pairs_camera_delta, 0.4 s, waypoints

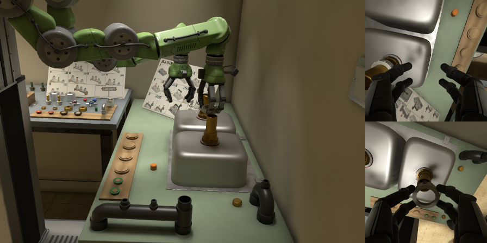R 95 -50 1102, -6 93 37, 33 37 -87, 41, tips 18 -29 146, 18 28 146, -18 28 146, -18 -29 146. L -16 -97 1315, -5 92 39, -98 2 -18, 57, tips 19 37 146, 18 -37 147, -18 -37 147, -18 37 147. Base. Camera 637, 5 -92 -38

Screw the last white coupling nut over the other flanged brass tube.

R: position x=+10 y=+4 z=+13 rotation rx=+1.2 ry=-8.9 rz=-4.5 grip=-15 thumb thumb_x=+0 thumb_y=+13 thumb_z=-3 index index_x=+0 index_y=-17 index_z=-5 middle middle_x=+0 middle_y=-18 middle_z=-5 ring ring_x=+0 ring_y=+18 ring_z=-5 | L: position x=-1 y=+0 z=-1 grip=+1 thumb thumb_x=+0 thumb_y=+0 thumb_z=+0 index index_x=+0 index_y=+0 index_z=+0 middle middle_x=+0 middle_y=+0 middle_z=+0 ring ring_x=+0 ring_y=+0 ring_z=-1
